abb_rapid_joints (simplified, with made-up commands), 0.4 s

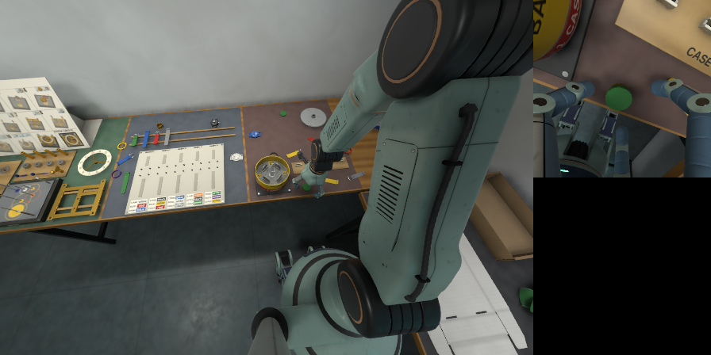R joints 1 26 134 0 11 93, 325 -4 832, 1 0 -100, -6 -100 0, 75, tips 0 -45 146, 40 23 146, -40 23 146. Torso joints 280. Base. Head -6 63. Camera 35 203 1510, 45 -5 -89, -11 -99 0
MoveAbsJ [0.5,26.3,134.5,-0.2,11.0,93.1], v10, fine, tool0;
g_MoveTo 75.5;
Set_thumb [0.0,-44.6,146.5];
Set_index [40.2,22.9,146.4];
Set_middle [-40.2,23.0,146.4];
Set_torso [279.5];
Set_base [0.0,0.0,0.0];
Set_head [-6.0,62.8];

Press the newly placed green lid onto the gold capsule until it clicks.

MoveAbsJ [4.6,25.4,134.5,2.7,12.0,86.3], v80, fine, tool0;
g_MoveTo 75.6;
Set_thumb [0.0,-45.3,146.1];
Set_index [39.8,23.4,146.1];
Set_middle [-40.2,22.9,146.5];
Set_base [0.1,0.0,0.0];
